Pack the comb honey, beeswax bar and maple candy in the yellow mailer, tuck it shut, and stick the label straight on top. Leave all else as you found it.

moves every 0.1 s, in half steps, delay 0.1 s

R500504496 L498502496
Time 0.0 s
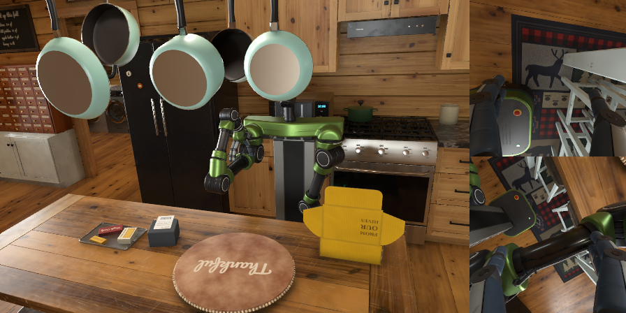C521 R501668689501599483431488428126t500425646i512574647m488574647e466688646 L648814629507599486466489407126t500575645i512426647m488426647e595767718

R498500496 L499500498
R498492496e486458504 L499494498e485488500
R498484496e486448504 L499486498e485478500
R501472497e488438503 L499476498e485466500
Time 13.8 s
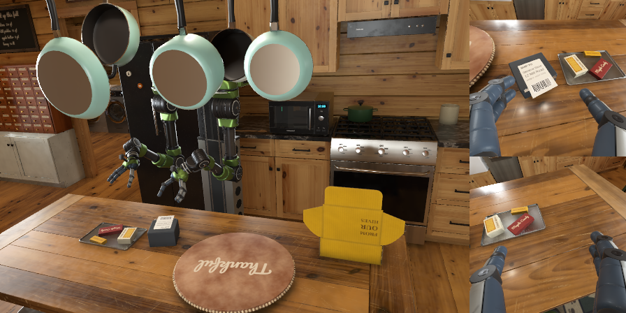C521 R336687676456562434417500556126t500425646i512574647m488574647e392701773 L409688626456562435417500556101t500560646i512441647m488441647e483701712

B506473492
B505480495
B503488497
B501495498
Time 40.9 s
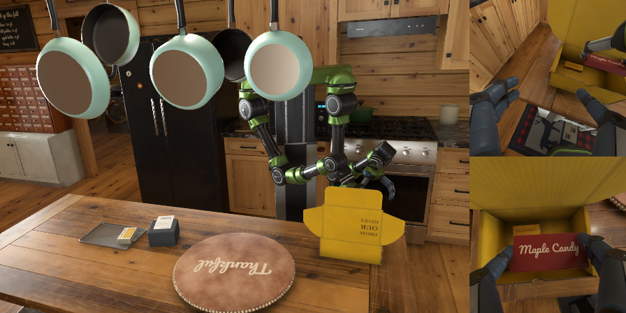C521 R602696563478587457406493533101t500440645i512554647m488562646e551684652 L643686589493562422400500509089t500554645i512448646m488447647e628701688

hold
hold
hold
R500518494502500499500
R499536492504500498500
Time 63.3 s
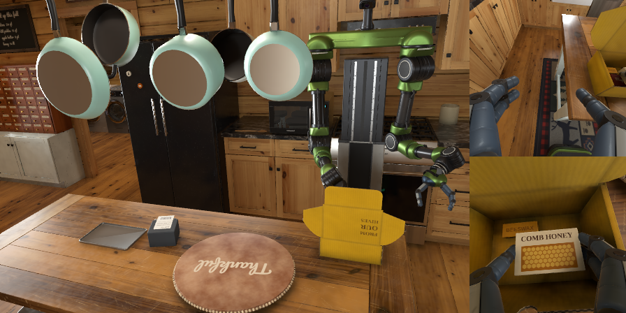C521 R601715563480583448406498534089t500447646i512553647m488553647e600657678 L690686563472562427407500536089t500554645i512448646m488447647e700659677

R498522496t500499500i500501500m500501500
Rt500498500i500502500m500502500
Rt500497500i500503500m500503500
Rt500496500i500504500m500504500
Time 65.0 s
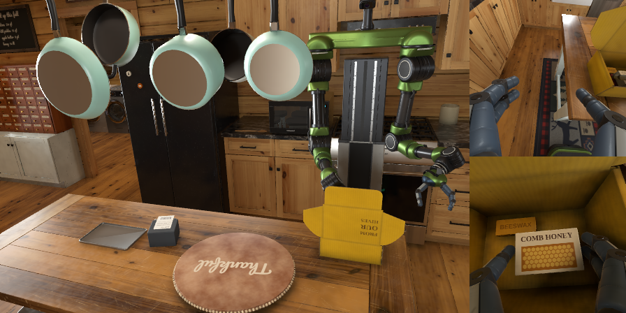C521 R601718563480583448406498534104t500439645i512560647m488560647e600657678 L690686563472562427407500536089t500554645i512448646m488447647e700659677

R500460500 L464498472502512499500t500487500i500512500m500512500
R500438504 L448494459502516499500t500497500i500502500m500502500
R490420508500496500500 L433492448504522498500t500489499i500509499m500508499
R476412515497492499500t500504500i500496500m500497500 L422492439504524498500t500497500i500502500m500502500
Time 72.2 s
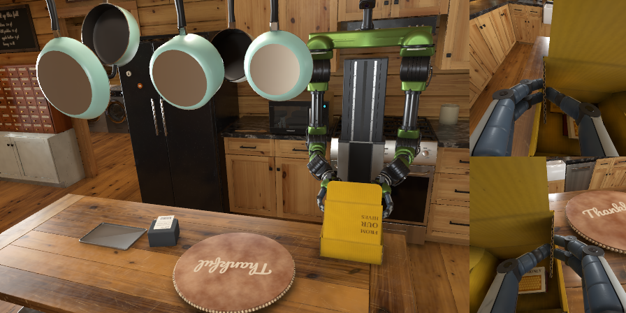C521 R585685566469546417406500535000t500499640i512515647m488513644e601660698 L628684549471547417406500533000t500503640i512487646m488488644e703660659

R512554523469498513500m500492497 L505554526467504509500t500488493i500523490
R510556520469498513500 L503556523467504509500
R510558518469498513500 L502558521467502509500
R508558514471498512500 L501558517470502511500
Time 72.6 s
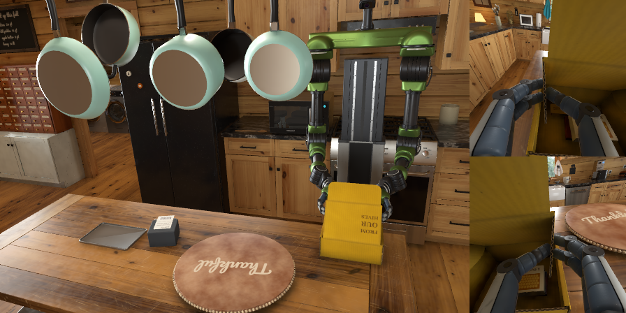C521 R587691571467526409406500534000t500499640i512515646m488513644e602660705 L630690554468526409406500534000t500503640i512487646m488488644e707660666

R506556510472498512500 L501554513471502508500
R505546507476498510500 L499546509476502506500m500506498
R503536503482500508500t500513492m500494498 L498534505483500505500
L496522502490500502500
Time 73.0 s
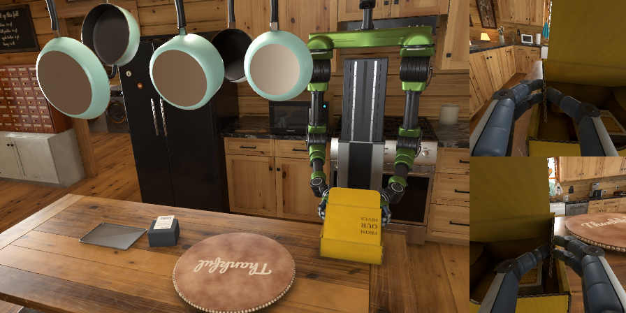C521 R588699574466507406406500534000t500499641i512515646m488513644e602660704 L631698557467507406406500533000t500503640i512487646m488488644e707660665

hold
L495510498497502499500
hold
hold
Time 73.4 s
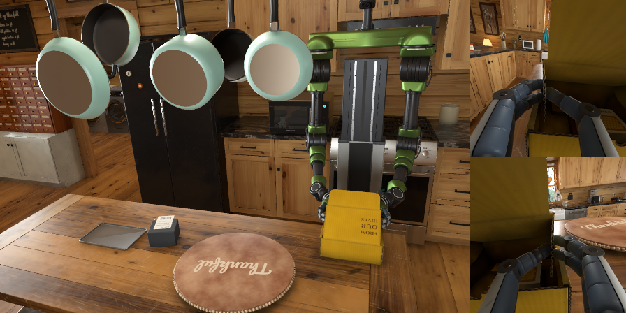C521 R588700575465503406406500535000t500499640i512515646m488513645e602660704 L631699558467504406406500533000t500503640i512487646m488488644e707660665

hold
Rt500507496i500488496m500497499 Lt500493497i500512496m500503499
Rt500499500i500499500m500499500 L494506496t500501500i500501500m500501500
R500508494t500498500i500501500m500502500 Li500499500m500498500
Rt500497500i500502500m500503500 L496506495t500503500i500498500m500497500
Rt500497500i500503500m500504500 Lt500504500i500497500m500496500
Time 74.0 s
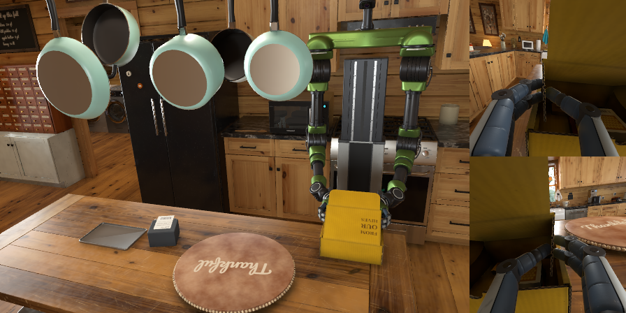C521 R588701575465503406406500535001t500497641i512517647m488514645e602660704 L631699558467503406406500533001t500504641i512485647m488487645e707660664

Rt500490502i500504499m500506500 Lt500509502i500496499m500494500
Rt500487503i500504499m500507500 Lt500511503m500493501
Rt500487504m500507501 Lt500511503i500497499m500493501
Rt500491503i500502500m500506501 Lt500508503m500494501
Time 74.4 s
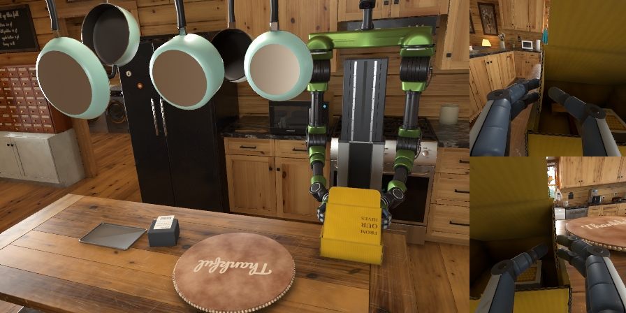C521 R588701574466504406406500534019t500487643i512522646m488523645e602660703 L631699557466503406406500534017t500514643i512480646m488479646e707660664

Rt500495502i500500501m500502501 Lt500505502i500499500m500499501
Rt500497501i500499500m500497501 Li500501500m500503500
R497504497m500494500 L501506497t500502501
R493504499 L505506496
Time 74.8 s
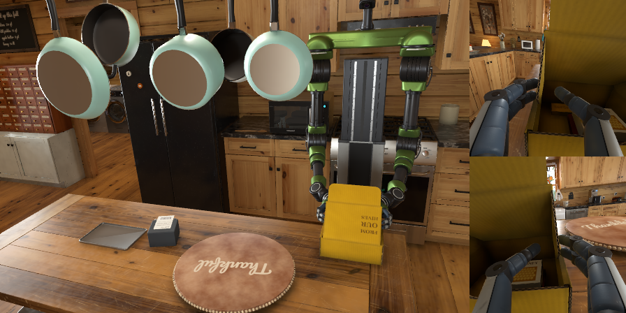C521 R588701574466504406406500534027t500480645i512523647m488525647e602660703 L631699557466503406406500534025t500520645i512479646m488477646e707660664

R494504500 L507506495m500502500
R494506500i500498500 L507504495
R494506502 L507504495
R497504512504500498500 L509502507504500498500
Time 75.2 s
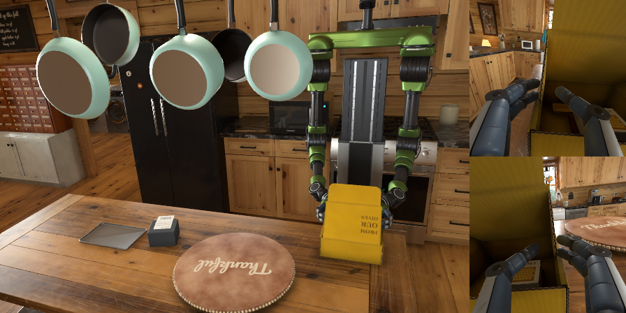C521 R587701575466504406406500534025t500479645i512522646m488521646e602660704 L632699557466503406406500534024t500521646i512480646m488480646e707660665

R502500532507500497500 L517500525507500497500
R514496553514498496500 L526496547516500496500
R523490575519498499500 L539488566521500493500
R529480579521498504500t500491500i500508500m500508500 L550478557528500490500t500508500i500492501m500492501
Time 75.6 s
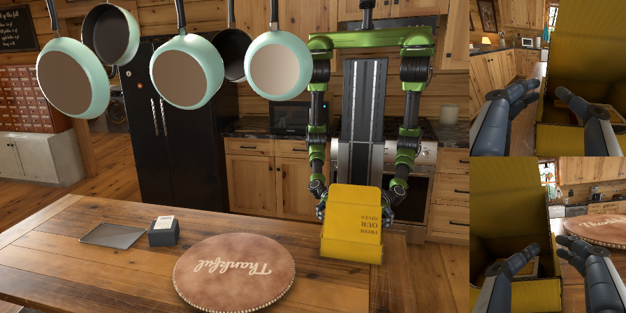C521 R588700581467509406406499533024t500479645i512520646m488520646e604659714 L635699562466510406406500534024t500521646i512480646m488480646e712659673

R528470566521496515500i500509500 L560468529534500488500
R523462545522494526500t500492500m500508500 L565462490538500486500t500507500m500493500
R518460523521494535500m500504500 L570464455543500484500i500497500
R515458511521492539500i500501500 L563468434545498483500
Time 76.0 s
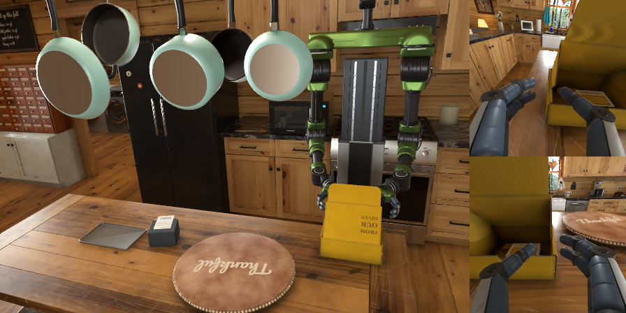C521 R593695592468517407406489531039t500471646i512528647m488527646e605657724 L644694568466526410406500535038t500528646i512473647m488473647e715657682

R515456505520492542500 L551474424547498482500
R516454506520490542500 L529484420547498482500
R516452508518490542500 L506492415549498482500
R516454508520492542500 L488496410547498482500
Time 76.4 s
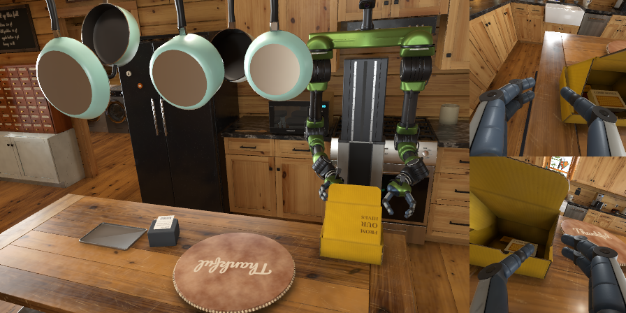C521 R596686594468521408411461522042t500470646i512529647m488529646e604656730 L653688555470555422406500535040t500529646i512472647m488472646e706660668

R516456508520492542500 L476498408547498482500
R514456503520492543500 L469500407547498482500
R514458498520490543500 L467500405547498482500
R513458490520490542500 L460502410544500481500
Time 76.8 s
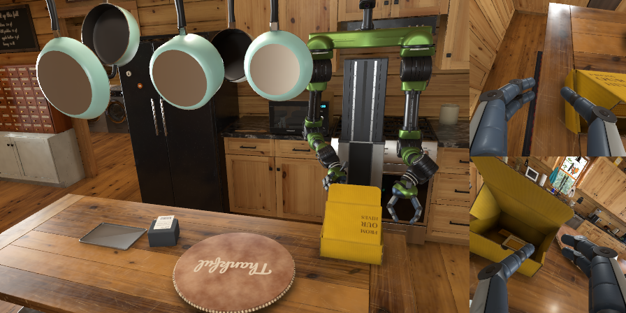C521 R600678595468524408423437511042t500470646i512529647m488529647e601656729 L649688540478577440406500534040t500529646i512472647m488472646e699658642

R514460481522488541500 L451504419539502479500
R515462474523488538500 L432508435531508476500
R517462469523486538500 L410514456523514473500
R517462469523486538500 L402518474515516474500
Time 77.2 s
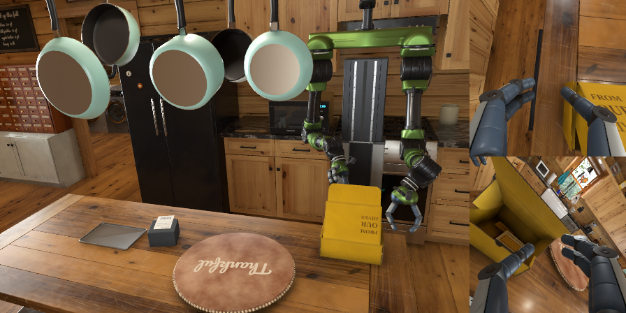C521 R602671593468527409438422499042t500470646i512529647m488529647e599657724 L642689529486589457407503536040t500529646i512472647m488472646e692652624

R517462467523486540500 L409518486509516479500
R518462466523486540500 L432514494505512485500
R518464466523486540500 L461510495502508490500
R521464467523486538500
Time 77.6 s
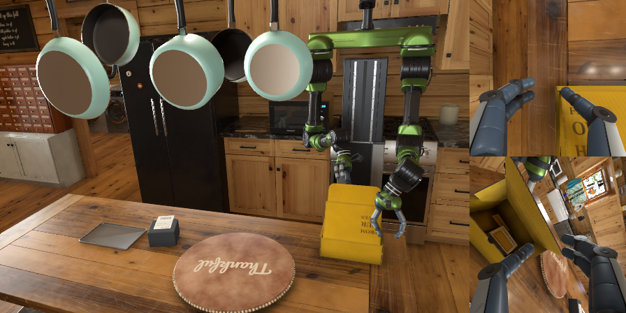C521 R605665588469531410458411483042t500470646i512529647m488529647e600660711 L628691527495593464411512544040t500529646i512472647m488472646e681643612

R520466470522488536500 L493506494
R519470473519490531500
R512478477515492524500
R506488484511494515500
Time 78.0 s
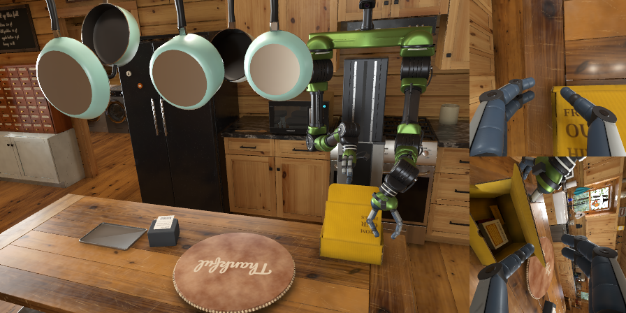C521 R608658583469536412480407469042t500470646i512529647m488529647e602660698 L626691527497593465412514546040t500529646i512472647m488472646e680642611

R502496490
hold
R500502496501500502500
hold
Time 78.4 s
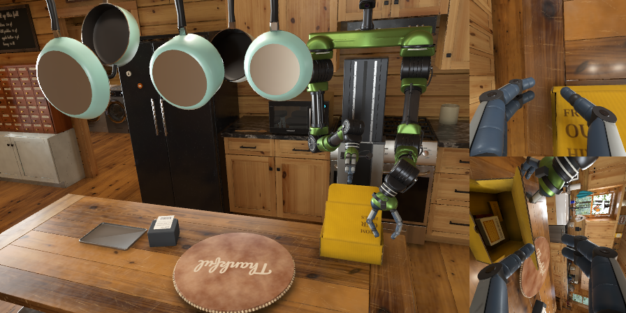C521 R609656582469538413487407465042t500470646i512529647m488529647e603660693 L626691527496593465412514546040t500529646i512472647m488472646e680642611

hold
R498504496
hold
L497506493
R498502496
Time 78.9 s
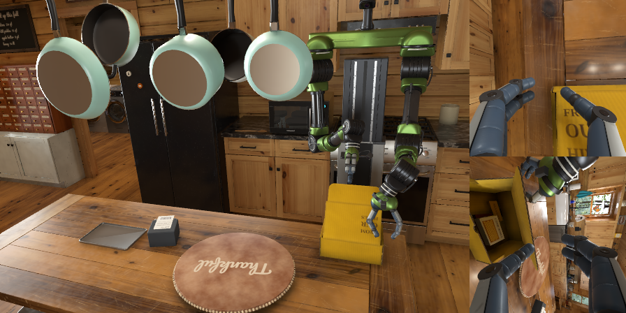C521 R609656582468537413487407465042t500470646i512529647m488529647e603660693 L626691526496593465412514546040t500529646i512472647m488472646e680642611

hold
hold
L496506495
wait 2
R499514498496500502500t500505500i500495500m500495500
R500524500491500504500
R498538496484500504500t500505500i500495500
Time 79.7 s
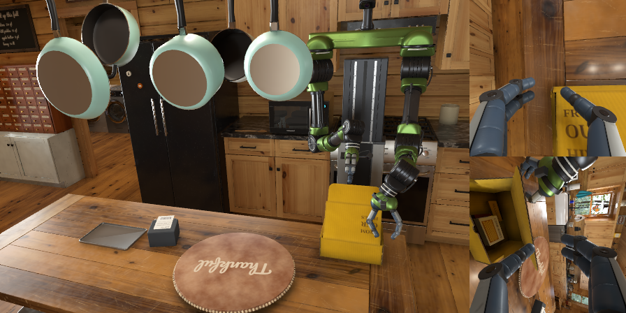C521 R609657582468535412488406467036t500473646i512526647m488526646e603660695 L626691526496593465412514546040t500529646i512472647m488472646e680642611

R498548490484500504500t500505500i500495500m500495500
R493552479486500504500t500505500i500495500m500495500
R489550470t500505500i500495500m500495500
R489542470t500505500i500495500m500495500
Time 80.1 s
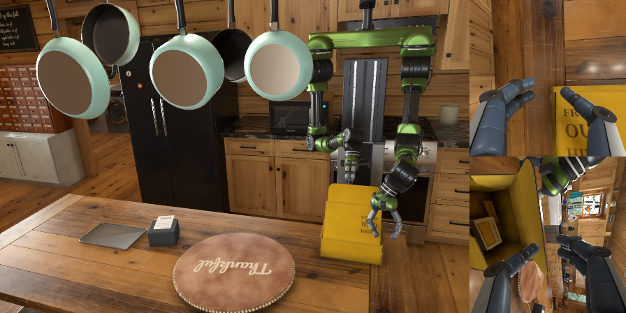C521 R609664580467528410490404474026t500478646i512521647m488521646e602660699 L626691527496593464412514546040t500529646i512472647m488472646e680642611

R491534473t500505500i500495500m500495500
R495522483t500505500i500495500m500495500
Rt500505500i500495500m500495500 L498506494
Rt500505500i500495500m500495500
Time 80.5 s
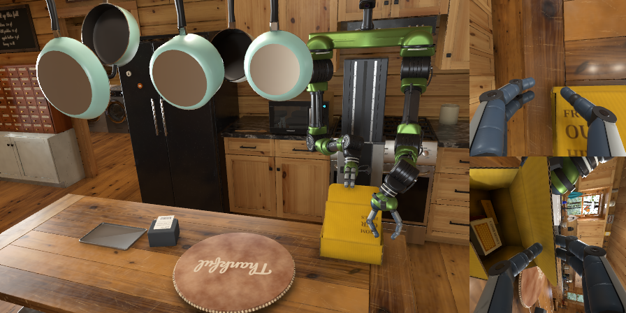C521 R607668576467527409491404475015t500484646i512516647m488516647e602660698 L626691526496593465412514546040t500529646i512472647m488472646e680642611

Rt500505500i500495500m500495500 L496506495
R499506498498500501500t500505500i500495500m500495500 L491506495501500502500
R499508498494500502500t500505500i500495500m500495500 L483508496
R502516504485500506500t500505500i500495500m500495500 L467514499502502506500
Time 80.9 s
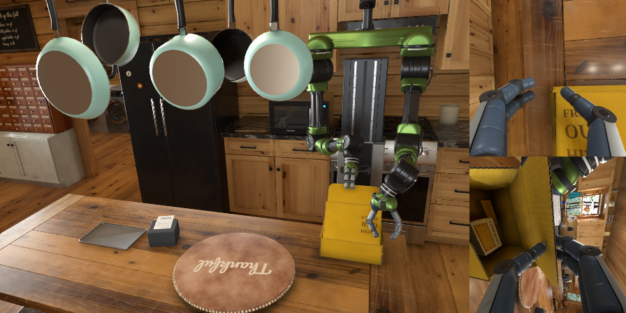C521 R607669576467526409491403476004t500490646i512510647m488511647e602660699 L625692527496593465412513546040t500529646i512472647m488472646e679642611

R503522507476500510500t500504498i500496498m500496498 L448520500504504509500
R504530514466500512500t500512494i500489495m500489495 L429526502505506513500
R505534517461500514500t500520488i500482491m500483491 L417530504506508515500
R505534517457500516500t500521487i500481490m500481490 L416532507506506515500
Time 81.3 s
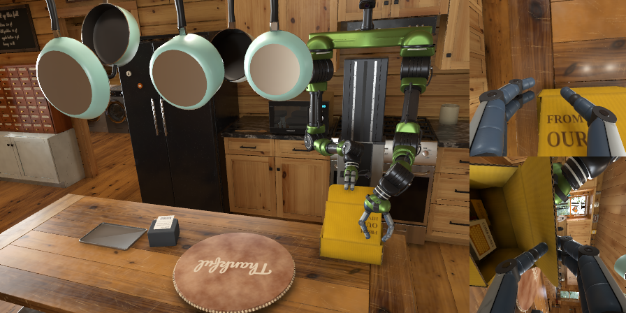C521 R608672578465508406497400493000t500493644i512509647m488510647e600660706 L615695528489594467413507549040t500529646i512472647m488472646e676639609

R505534517457500516500t500521488i500480490m500480490 L423536508507506512500
R506534515459498515500t500519489 L439536510
R505534513461498514500 L453538513502502506500
R506532510461498514500 L463540516
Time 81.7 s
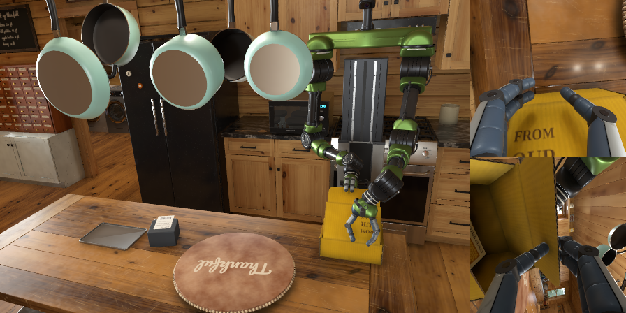C521 R609675581466485407506401514000t500493644i512509647m488510647e598660711 L605699530484594471414501551040t500529646i512472647m488472646e672636606

R506532510461498514500 L468538516
R506532508462498514500 L472536512
R504534505466500512500 L479532507
R503536503470500511500 L484524503
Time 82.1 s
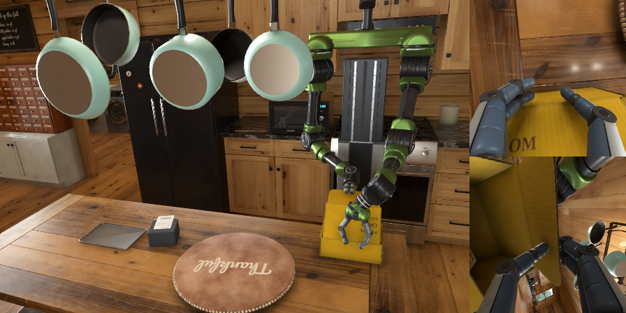C521 R610680583468462413513407535000t500493644i512510647m488510647e598660710 L600704534483594471414500551040t500529646i512472647m488472646e670636608

R503536501472500510500 L488516498
R502536499477500507500
R500532496481498506500
R499528492487498505500t500518490i500479489
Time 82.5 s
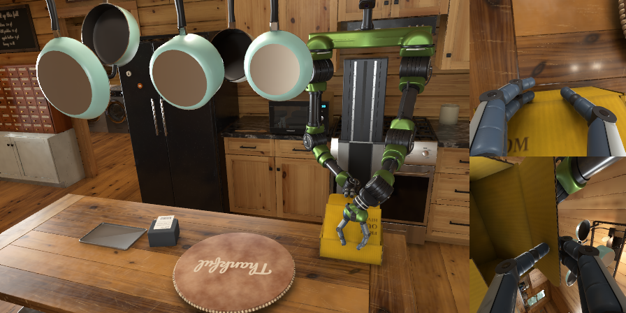C521 R610685584471447420518415550000t500494643i512510647m488510647e600660704 L599706535482594470414500551040t500529646i512472647m488472646e669636608

R497526488491500504500 L494510492
R496526484t500517492m500479489
R495524483
R492526482504500498500
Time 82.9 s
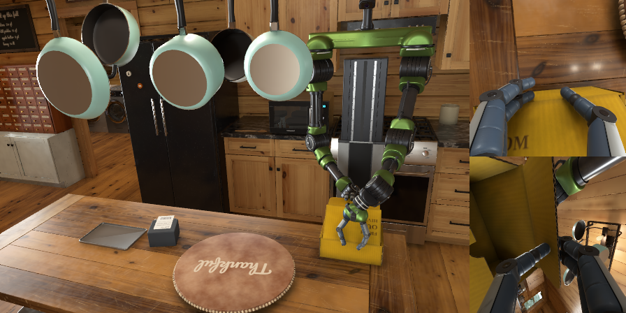C521 R610688584472443422519418553000t500496643i512509647m488510646e602660700 L599706535482594470414500551040t500529646i512472647m488472646e669635608

R491524480507500497500t500511494i500484492m500484492
R491524480513500495500t500504498i500494498m500495498
R492522482518502492500t500500499i500501500m500501500
R493518488527502491500t500499499i500503500m500503500
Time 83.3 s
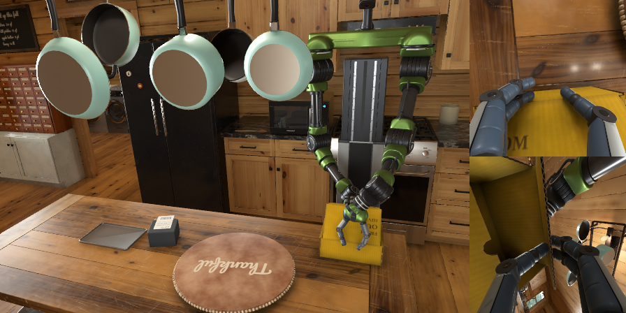C521 R609692581471447420518415550000t500494644i512509646m488510646e602660698 L599706535482594470414500551040t500529646i512472647m488472646e669635608

R494514492534500488500t500498499i500504500m500504500 Lt500501500
R496512495538500486500t500496500i500503500m500503500
R498510496541500485500t500486502i500511500m500510500
R498510496543500484500t500485502i500510499m500510499
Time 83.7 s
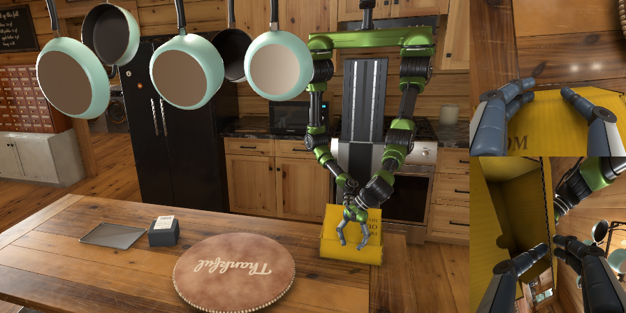C521 R609694580467468411511405530012t500489643i512518647m488518647e600660704 L599706535482594470414500551040t500529646i512472647m488472646e669635608

R500512496543498484500t500488502i500509499m500509499 L496508495
R500512496545498483500t500493501i500505499m500505499 L496506495
R500512496545498483500i500501499 L496504495
R500512494547498482500m500499500 L496500495
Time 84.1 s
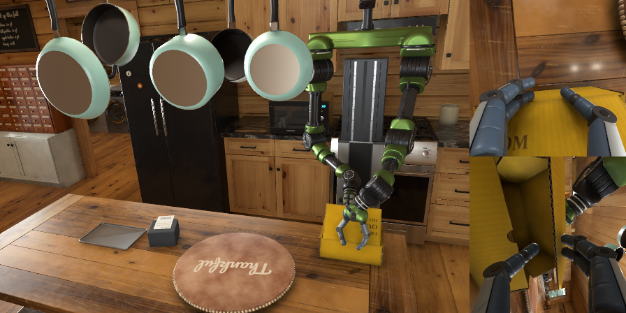C521 R609696580466490407504400509034t500477645i512529646m488529646e599660707 L599705535482594470414500551040t500529646i512472647m488472646e669635608

R501514491549498482500i500496500m500497500 L496498495
R501514491547500482500i500495500m500495500 L497496497499500498500t500501500
R501514491545498483500i500494500m500494500 L497496499498498494500t500501499
R501512491541498485500i500493500m500494500 L499492507495494489500
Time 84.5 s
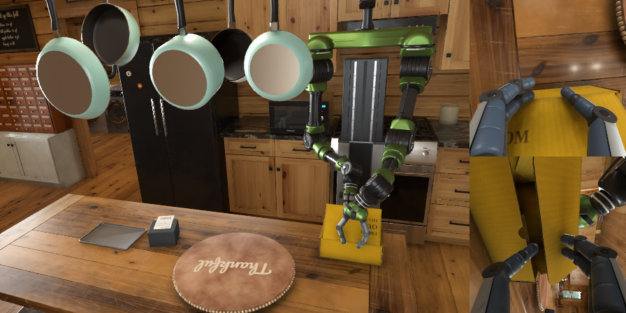C521 R608698580466518408494402483034t500476645i512528646m488528646e600660706 L599704535483594470414501551041t500530646i512472647m488472647e669636608

R501512491535498485500i500494500m500494500 L502486514494490485500m500501500
R501510491528498488500i500495500m500495500 L505480526491490484500t500499501
R501510491520498491500i500497500m500497500 L508478534489490485500t500499501
R501510491515498494500i500499500m500499500 L511476537487494490500
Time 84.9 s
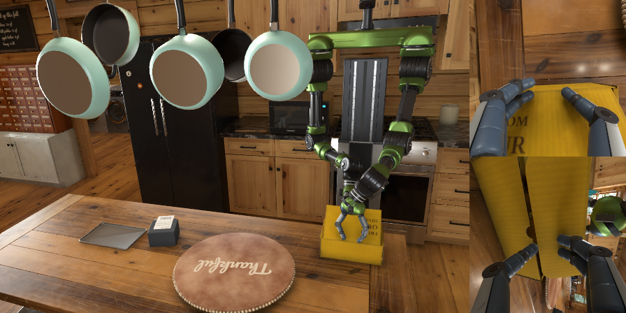C521 R608699580468537413487407465029t500476645i512522646m488522646e601660702 L600700539492593465412510547041t500530645i512472647m488472647e669640613

R501510491511500495500i500500501m500500501 L511476537490498496500
R499510492509500496500i500501501m500501501 L510482528491500499500
L506488519
R501508491i500501500 L502496510
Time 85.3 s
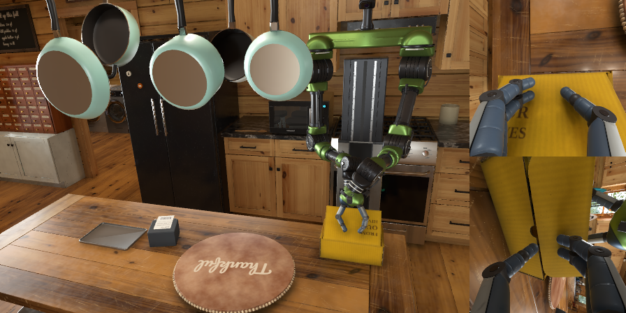C521 R608700580469543415485409460029t500476645i512522647m488522647e602660699 L602695545495591459411515544040t500529646i512472647m488472647e673646622

Rm500501500
hold
hold
R501504493504498498500 L498506496
Ri500501501 L499504498498500501500t500501500
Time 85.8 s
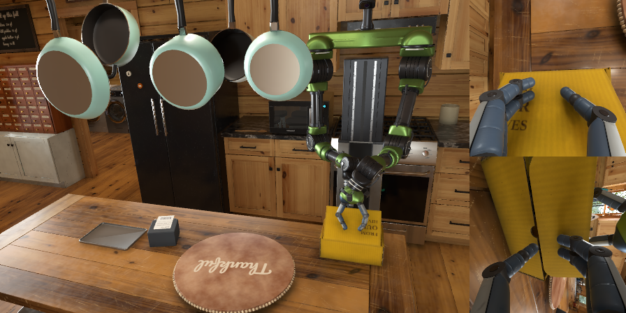C521 R608701579469543415485410460029t500476645i512523646m488523646e602660699 L603694547495591459411515544039t500529646i512472647m488472647e674647624

R501504491507500497500 L500502500
R502504488509500496500 L502500504
R502508488511500495500 L503500507497500499500
R503512492511500495500 L504502514496500500500
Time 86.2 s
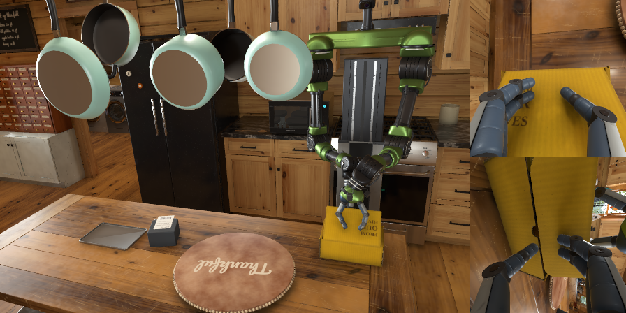C521 R608701579469546417484411457029t500476645i512523647m488523647e602660697 L603694547494590458411515544040t500529646i512472647m488472647e675648625

R503520497511500495500 L505504517496498502500
R505526502511500495500 L507508521494498502500
R506530515 L508516525493496503500
R503532529500498500500 L509524527489494505500
